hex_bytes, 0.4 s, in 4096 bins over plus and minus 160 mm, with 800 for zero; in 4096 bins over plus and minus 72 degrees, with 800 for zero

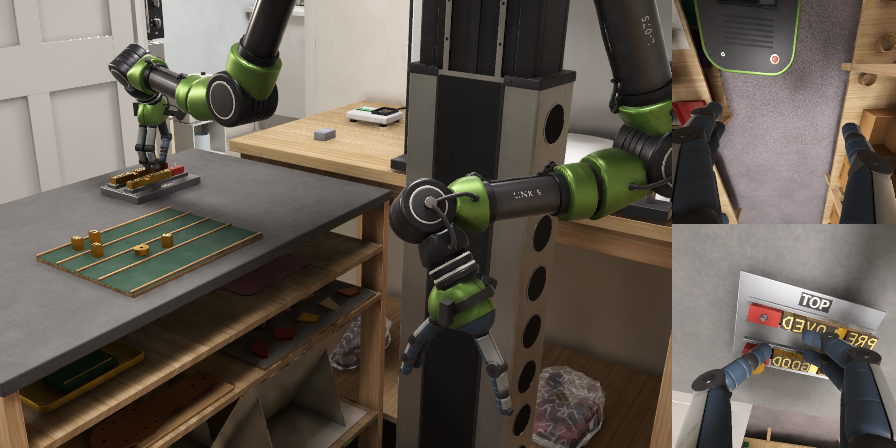R -408 469 1638, 0 100 0, -26 0 -97, 33, tips 0 -22 144, 12 28 147, -12 28 146. L 162 547 845, 0 100 0, 73 0 -68, 126, tips 0 75 145, 12 -74 147, -12 -74 147. Base. Camera 533, 0 36 93, 100 0 0

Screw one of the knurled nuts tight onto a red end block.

7AE85780D800800800B258007BA80B800800800800800800800800800800800800000800800800800800800800800800800800800
